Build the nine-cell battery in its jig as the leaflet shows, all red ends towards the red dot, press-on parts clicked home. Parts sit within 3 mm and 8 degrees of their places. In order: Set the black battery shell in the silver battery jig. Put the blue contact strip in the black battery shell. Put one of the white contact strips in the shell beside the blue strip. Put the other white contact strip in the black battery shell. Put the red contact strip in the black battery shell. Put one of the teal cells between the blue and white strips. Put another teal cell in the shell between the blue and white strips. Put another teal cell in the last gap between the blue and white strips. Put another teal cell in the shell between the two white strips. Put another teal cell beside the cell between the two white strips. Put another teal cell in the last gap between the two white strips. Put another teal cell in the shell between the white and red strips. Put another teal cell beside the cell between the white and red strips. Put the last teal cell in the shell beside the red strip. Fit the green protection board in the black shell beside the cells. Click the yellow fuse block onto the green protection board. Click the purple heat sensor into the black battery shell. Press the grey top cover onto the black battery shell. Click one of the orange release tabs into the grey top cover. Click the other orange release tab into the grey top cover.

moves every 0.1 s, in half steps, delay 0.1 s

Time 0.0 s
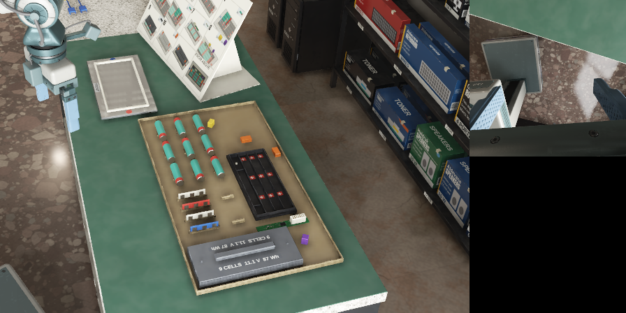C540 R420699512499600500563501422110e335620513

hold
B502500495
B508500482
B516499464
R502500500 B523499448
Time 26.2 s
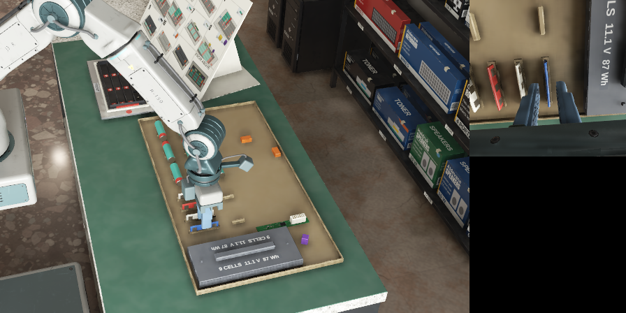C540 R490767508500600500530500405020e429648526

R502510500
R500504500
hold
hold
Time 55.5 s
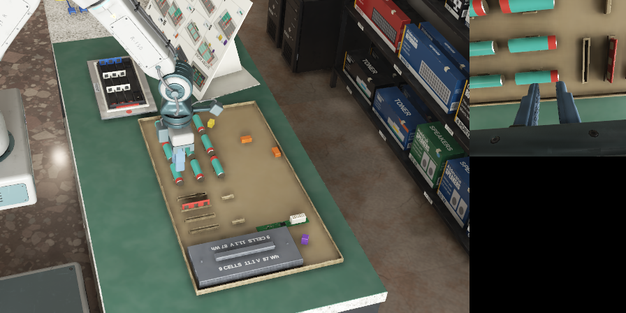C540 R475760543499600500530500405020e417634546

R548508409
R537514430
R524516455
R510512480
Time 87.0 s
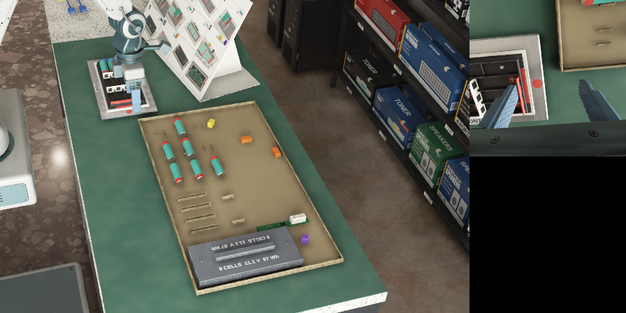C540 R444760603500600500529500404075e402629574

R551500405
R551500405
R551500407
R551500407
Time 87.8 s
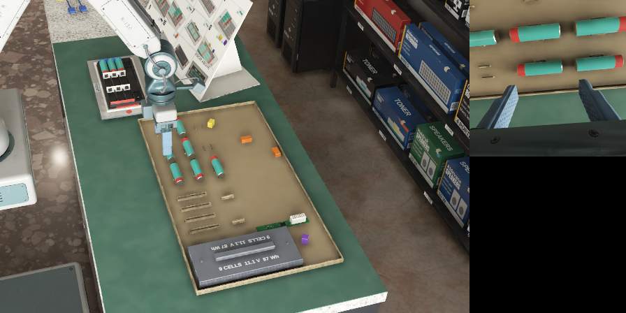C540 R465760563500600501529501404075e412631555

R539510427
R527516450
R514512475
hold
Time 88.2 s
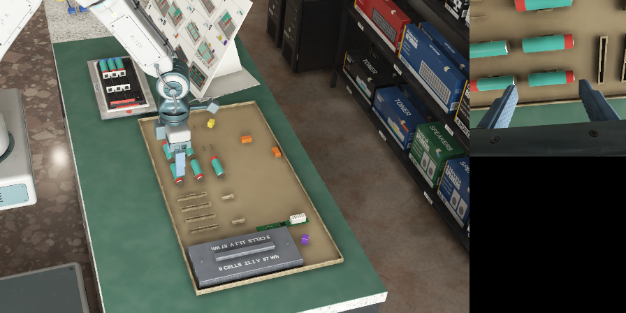C540 R473762550500600500529500404075e418634548

R500500498
hold
hold
R500508500
R498520500500498500500
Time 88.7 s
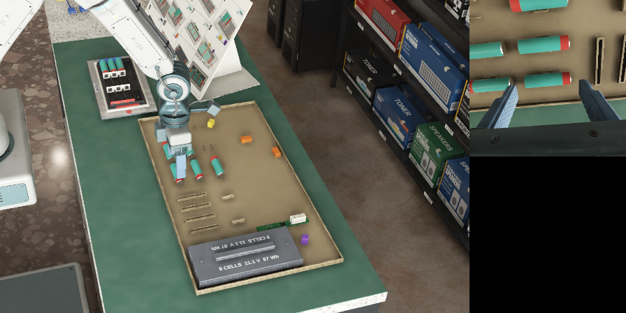C540 R473763549500600500529500404075e419635547

R498526500
R500526500
R500518500
R500512500
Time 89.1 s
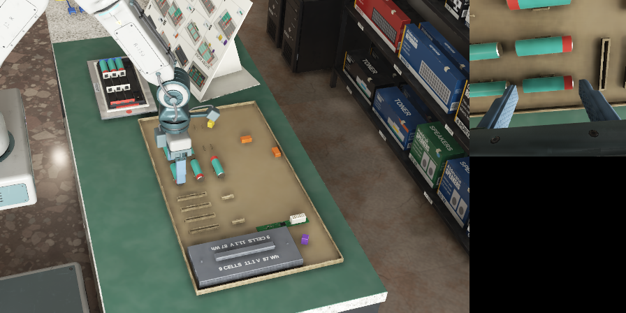C540 R473767549500600500530500405075e421637547

R500506500
hold
hold
R500500500500500500460
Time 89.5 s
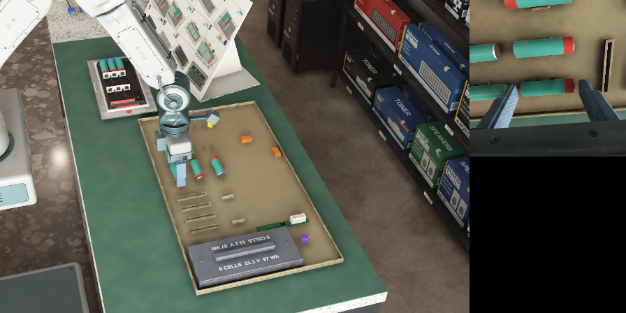C540 R473769549500600500530500405075e422638547

R500500500500500500460
R500500500500500500490
R500500500500500500490
R500498500500500500490
R498482502
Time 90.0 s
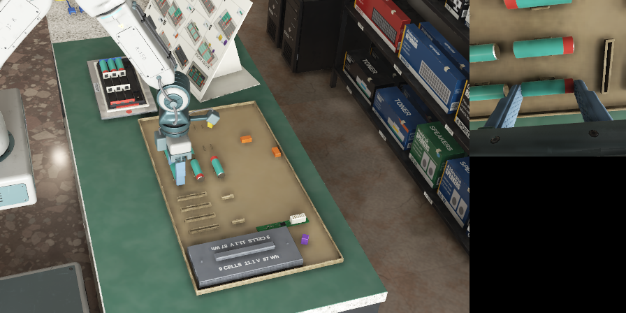C540 R473769549500600500530500405064e422638547

R497460507
R484452534
R468456569
R459470593
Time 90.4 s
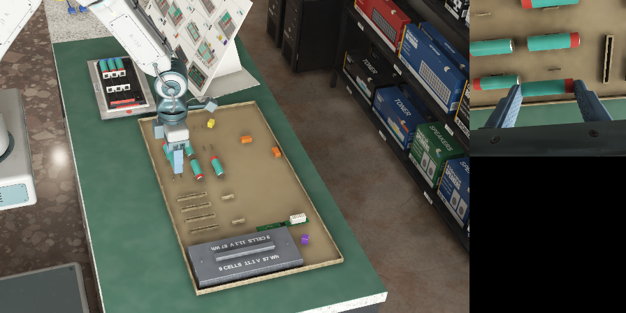C540 R471762554500600500530500404064e418634549

R456482600
R454492602
R452496603
R453498605502500502500
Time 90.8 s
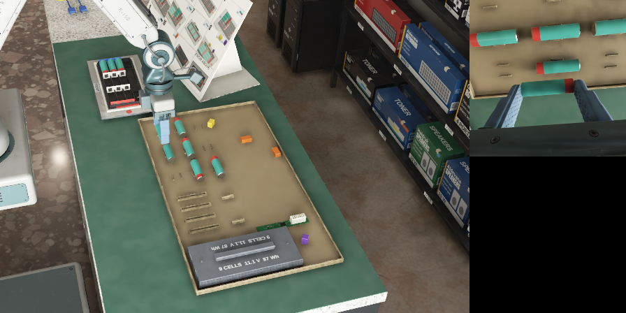C540 R460758578500600499530499405064e409630561

R452498603
R454500602
R454500602500502500500
R455500604
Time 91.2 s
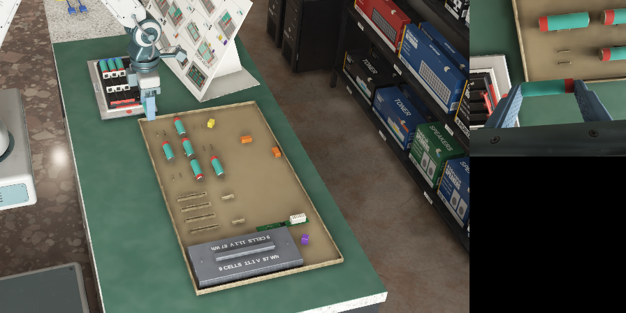C540 R450758600500600500529500404064e405630571

R452500603
R452500603
R452500603
R452502603
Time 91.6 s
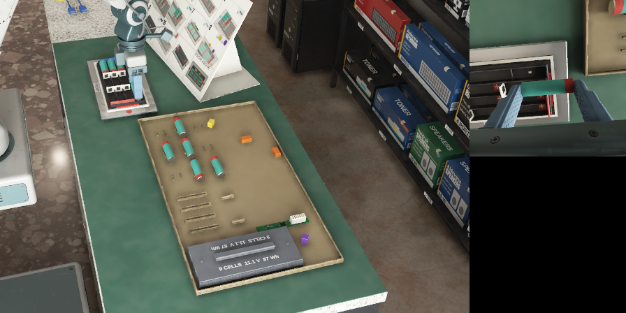C540 R440758622500600499529499404064e401631582

R454502600
R462508580
R476514555
R487514529
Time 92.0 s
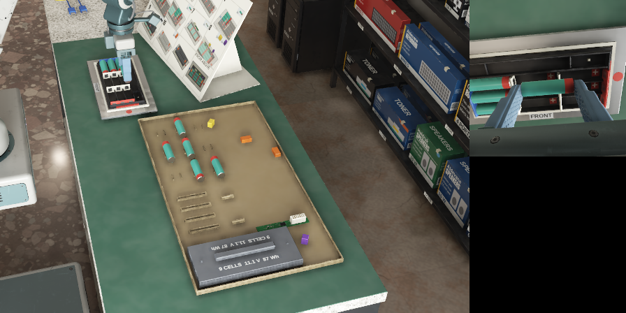C540 R433760639500600499529499404064e398635592

hold
hold
hold
hold
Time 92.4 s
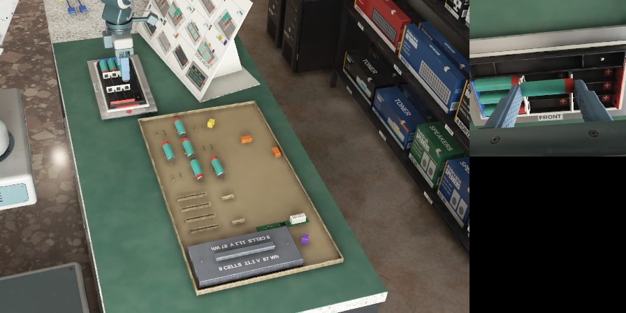C540 R432761640500600500529500404064e398636593

hold
R500502500
R498506502
R498510502
R500510500
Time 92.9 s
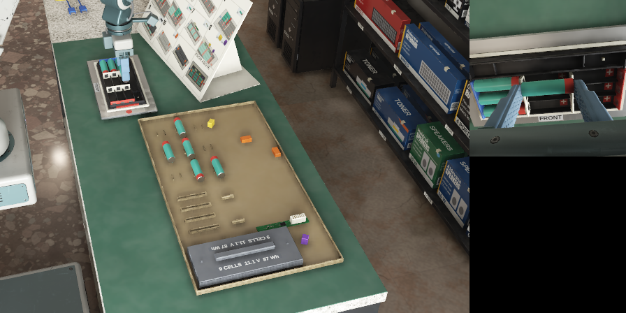C540 R432762640500600500529500404064e399636594

R500510500
R500512500
R500512500
R500512498
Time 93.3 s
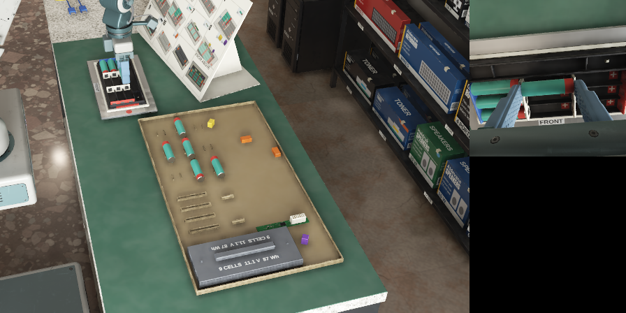C540 R432764641500600500529500404064e400638595

R500510498
hold
hold
R500502500502500500511
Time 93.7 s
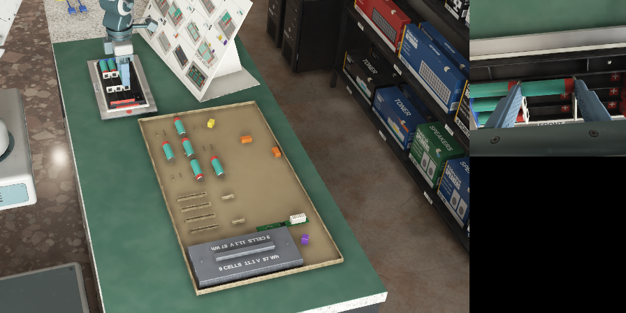C540 R432765640500600500529499404064e400638596

hold
hold
hold
R502496498
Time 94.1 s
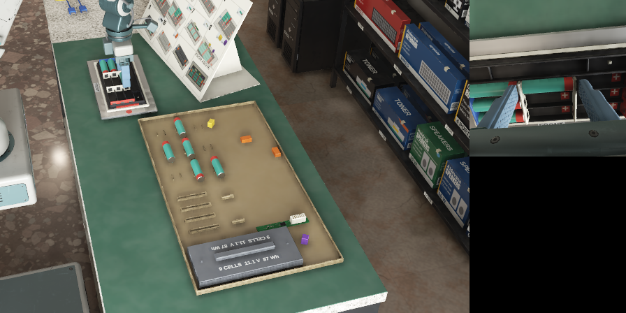C540 R432766640500600500529500404075e400638595

R505480493
R512466479
R531470447
R550484419
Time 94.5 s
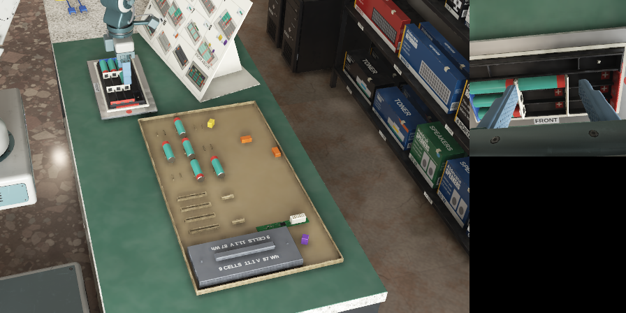C540 R434761637500600501529500404075e399636592

R559494405
R559498403
R559498403498500500500
R561500403
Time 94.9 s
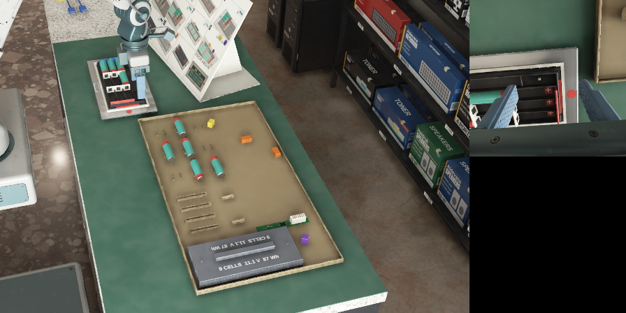C540 R446760618500600501529501404075e404633582

R561500403
R559500401
R557500402500498500500
R559500403
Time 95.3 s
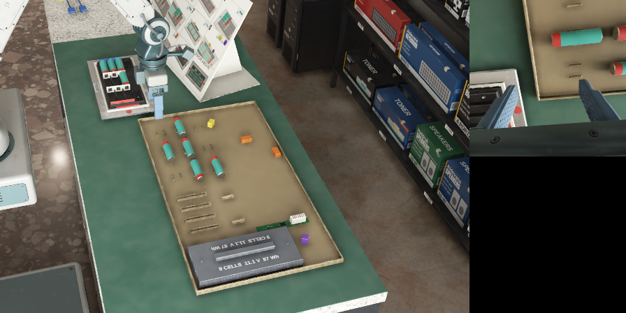C540 R459760594500600500529501404075e411632569

R559500403
R559500403
R559500403
R559502403
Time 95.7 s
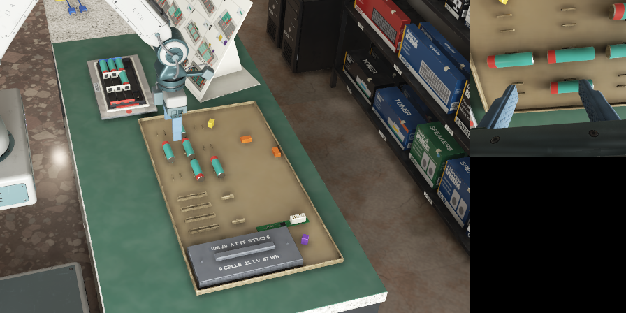C540 R470760577499600501530501405075e415634561

R559502403
R554506410
R542512431498500498500
R526516454
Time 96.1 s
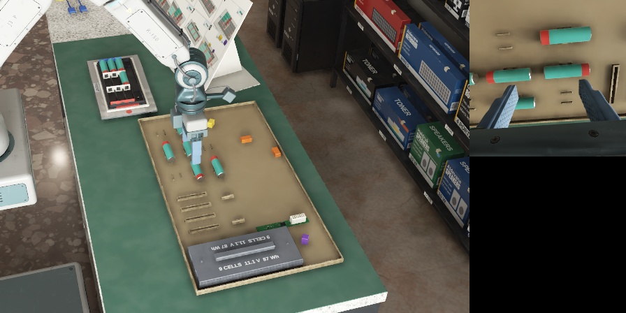C540 R483761556499600500530501405075e423639550

R512510479
hold
hold
hold
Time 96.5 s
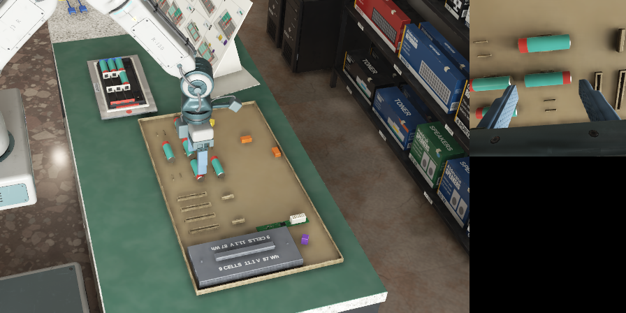C540 R485763553500600500530500405075e425640549

hold
R500510500
R502522500
R502528500
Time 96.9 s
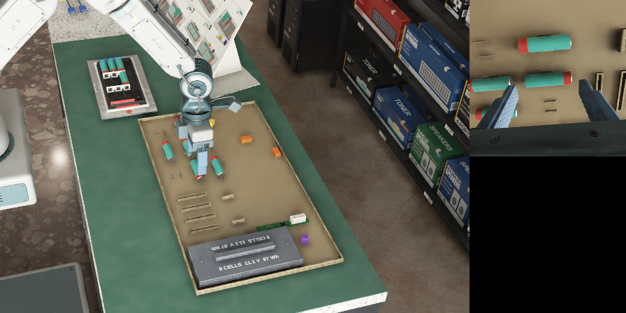C540 R485764553500600500530500405075e425640549

R500524500
R498518500
R500512500
hold
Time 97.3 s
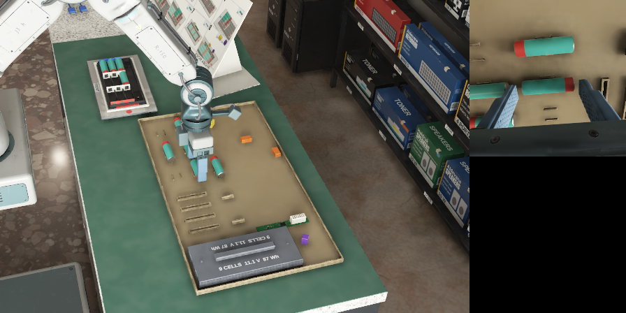C540 R485769553500600500530500405075e428643549

hold
hold
R500500500500500500460
R500500500500500500460
R500500500500500500460
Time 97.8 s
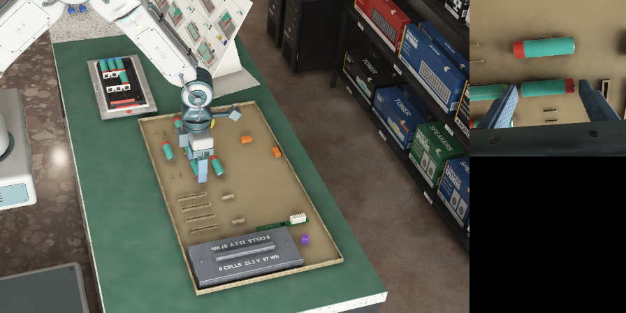C540 R485769553500600500530500405072e428643549

R500500500500500500490
R498488500500500500490
R498470500500500500490
R487456519
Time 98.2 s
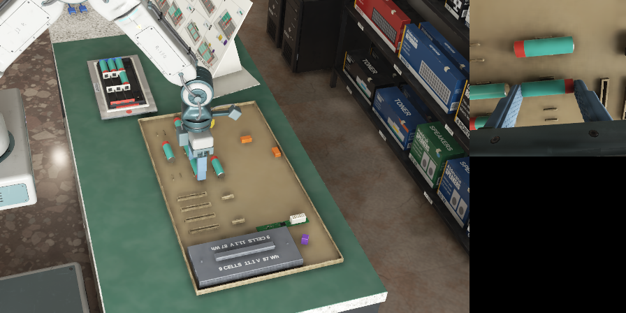C540 R485766553500600500530500405064e426642549

R470452546
R453462572e458466524
R443476584e461472530
R441490587e464478537
